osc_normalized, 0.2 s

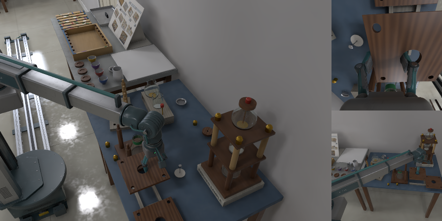R 560 -727 129, 1 0 -100, -100 6 -1, 60. Camera 297 -1339 1011, 34 66 -67, 89 -46 -1

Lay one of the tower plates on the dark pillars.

[0.053, 0.110, 0.222, 0.006, 0.005, 0.015, -0.06]
